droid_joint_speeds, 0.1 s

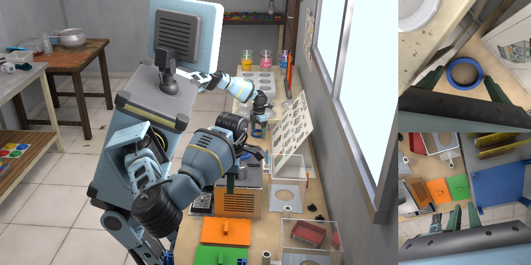R joints 134 73 -81 129 114 -108 62, 334 -321 383, 0 0 -100, 0 -100 0, 17. L joints 92 70 -102 56 103 -59 13, 432 659 17, 0 0 -100, 50 -87 0, 96. Torso joints 439. Base. Camera 380 -1256 1109, -12 86 -50, 99 13 -3

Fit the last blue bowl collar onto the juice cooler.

[0.00, 0.00, 0.00, 0.01, 0.00, 0.00, 0.01, 0.85, 0.03, 0.00, -0.07, 0.00, 0.03, 0.02, -0.01, 0.13, 0.001, 0.000, 0.000, 0.00]
